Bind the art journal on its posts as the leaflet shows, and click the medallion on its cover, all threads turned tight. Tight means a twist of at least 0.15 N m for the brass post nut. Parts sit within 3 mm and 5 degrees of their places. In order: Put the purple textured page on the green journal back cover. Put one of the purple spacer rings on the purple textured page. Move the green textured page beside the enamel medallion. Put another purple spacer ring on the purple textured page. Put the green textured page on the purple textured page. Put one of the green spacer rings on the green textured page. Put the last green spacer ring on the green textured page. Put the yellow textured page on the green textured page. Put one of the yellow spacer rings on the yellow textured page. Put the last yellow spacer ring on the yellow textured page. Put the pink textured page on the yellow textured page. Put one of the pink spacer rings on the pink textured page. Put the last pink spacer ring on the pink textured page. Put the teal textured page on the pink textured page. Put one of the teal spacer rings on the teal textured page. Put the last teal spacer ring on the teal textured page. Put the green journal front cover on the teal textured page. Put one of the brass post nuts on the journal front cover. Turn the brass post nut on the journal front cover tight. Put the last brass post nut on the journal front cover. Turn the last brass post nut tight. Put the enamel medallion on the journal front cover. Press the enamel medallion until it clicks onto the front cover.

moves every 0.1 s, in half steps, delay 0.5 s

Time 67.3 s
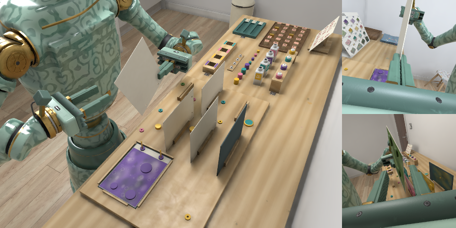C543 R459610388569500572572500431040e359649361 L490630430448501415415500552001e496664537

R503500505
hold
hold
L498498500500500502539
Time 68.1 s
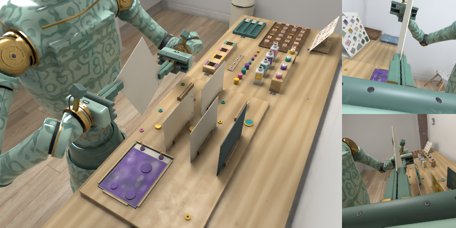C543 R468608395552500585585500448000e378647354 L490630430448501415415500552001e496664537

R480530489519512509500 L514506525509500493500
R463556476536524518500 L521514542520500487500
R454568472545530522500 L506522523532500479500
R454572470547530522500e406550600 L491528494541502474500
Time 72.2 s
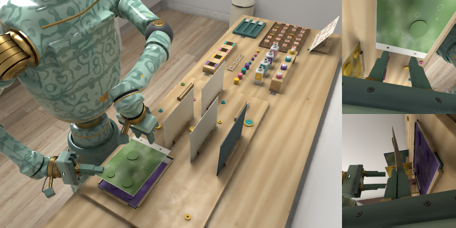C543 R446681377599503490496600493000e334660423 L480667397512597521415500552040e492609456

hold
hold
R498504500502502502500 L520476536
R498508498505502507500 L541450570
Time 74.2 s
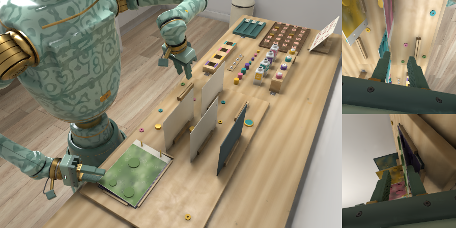C543 R447688377598515489485599501032e331657415 L514648458520596518432501573034e527598513

R462492484 L538580563503522496500
R451484490500500500507e475470514 L533584558503522496500
R435472499 L531588556503522496500
R432466509 L534588554501522496500
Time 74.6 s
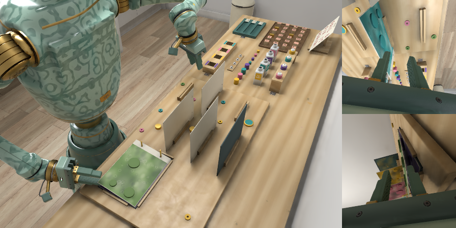C543 R443688374598515489485599501032e330656415 L526653478525596515446501584034e526606538

R458478509e486476538 L534588554501522496500
R488492502 L530582550501520496500
L519550530498514498500
L507514509
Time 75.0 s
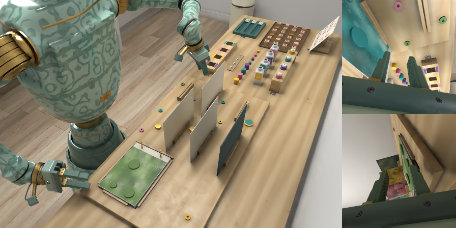C543 R434685371598516489484599501040e326652418 L535671492529595512461500592034e518621555

hold
hold
hold
hold
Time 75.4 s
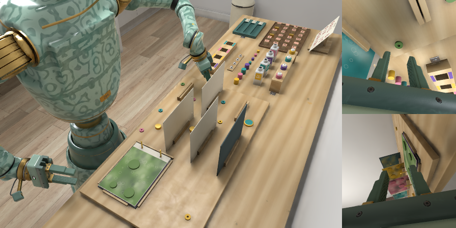C543 R426682373598516489484599501040e322646424 L542690503533594508477500597034e508625568

hold
L500500498
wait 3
L501526494
L502550488502498500500
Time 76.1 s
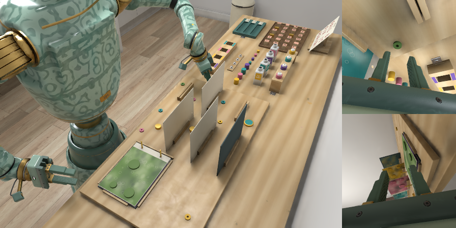C543 R426682372598516489484599501040e322646424 L542690503534594507477501597034e508625569

L501540492
L500518498
hold
hold
hold
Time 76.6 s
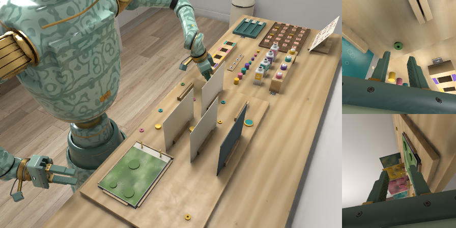C543 R426682372598516489485599501040e322646424 L542692502533594507477501597034e508626568

L500504500500500500480
hold
hold
hold
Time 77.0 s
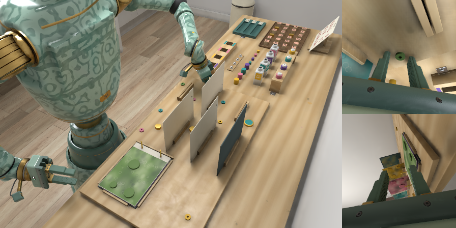C543 R426682372598515489485599501040e322646424 L542697501534594508476500597034e508629565

L499504504502500502496
hold
hold
L485470483500494500500
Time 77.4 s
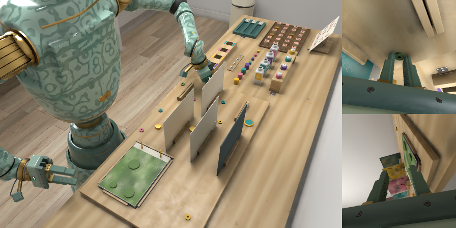C543 R426682372598516489485599501040e322646424 L542697501534594508476500597017e508629565

L470438463500488500500
L459430444500484500500
R498500500 L448442435502482500500
L445452428502482500500
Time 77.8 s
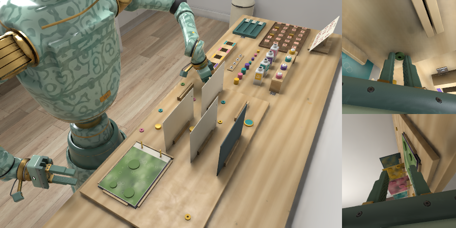C543 R426682372598516489484599501040e322646424 L542697501533594508476500597017e508629565

L443458426500482500500
L440466423500480500500
L438476421500480500500
L438486421500480500500
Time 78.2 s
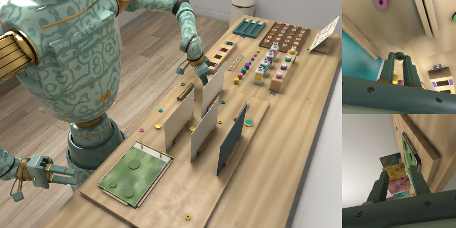C543 R426682372598516489484599501040e322646424 L535686492532594511467501594017e514630556

L438494421500480500500
L436498420500482500500
L436498420500482502500
L436498420498480502500e483488396
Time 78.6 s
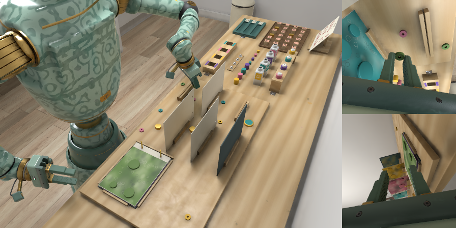C543 R426682373598516489484599501040e322646424 L524679478531594515455500589017e520629540

L436500420498480502500e474494398
L438502421498482500500e466494401
L438502421498482500500e459494406
L436506422498482500500e452498413
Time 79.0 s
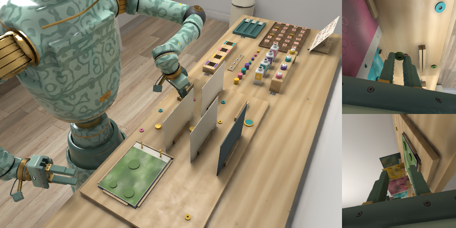C543 R426682373598516489484599501040e322646424 L510677460529594520443500582017e525624514

L436512422498482502500e445506418
L438516421498482502500e438512423
L438520423498482500500e429516427
L438522423498482500500e422518432
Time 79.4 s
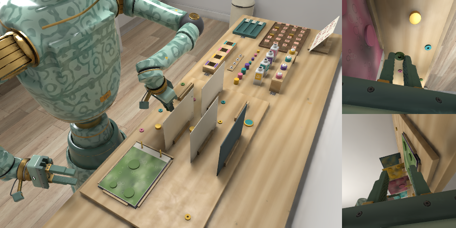C543 R426682372598516489484599501040e322646424 L497677442525594524431500573017e519621491

L443520428498484502500e420518442
L467512456498490502500
hold
hold
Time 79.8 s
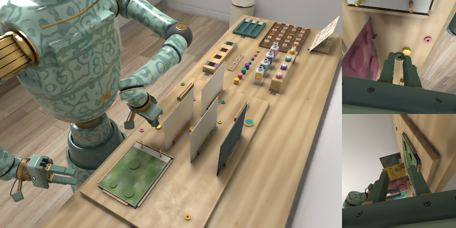C543 R426682372598516489484599501040e322646424 L483680424521594528421500562017e507621471

L502500502
hold
hold
L508504513
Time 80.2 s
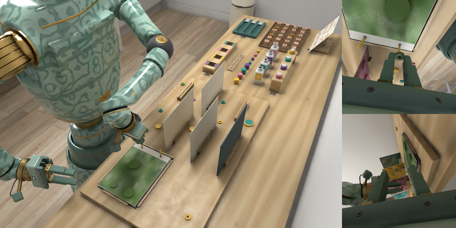C543 R426682372598516489485599501040e322646424 L472683410518594530415500552017e492624459

L516508525
L513508518
L503506507
L498508500
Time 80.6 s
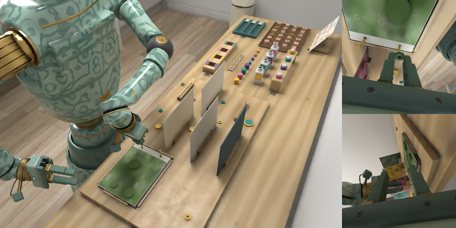C543 R426682372598516489484599501040e322646424 L472684410518594529415500552017e492624459

L500510500
L502510502
L500508500
L498504500
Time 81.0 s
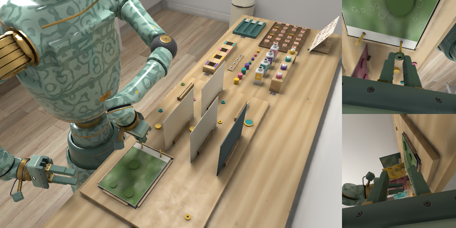C543 R426682373598516489484599501040e322646424 L474685413518594529415500552017e495625462

hold
hold
hold
hold
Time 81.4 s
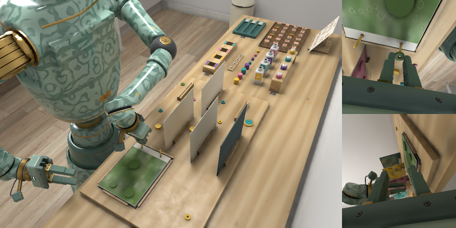C543 R426682372598516489484599501040e322646424 L474687413518594529415500552017e494627462

L500512500
L500526500
L500530500
L500528500
L500520502
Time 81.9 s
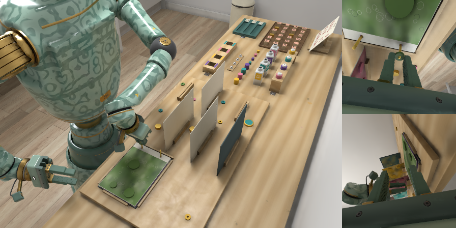C543 R426682372598516489484599501040e322646424 L474688413518594529415500552017e494627462

L500508502
L500502500
L500502500500500500511
hold
